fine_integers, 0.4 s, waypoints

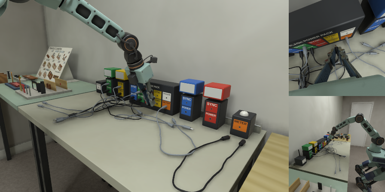R 723 -46 64, 46 -2 -89, -4 -100 1, 13. Base. Camera 115 -565 312, 71 65 -27, 68 -74 2
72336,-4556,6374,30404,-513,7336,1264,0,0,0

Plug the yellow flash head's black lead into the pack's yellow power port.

73173,-4548,5652,30535,161,7394,0,-10,-13,0
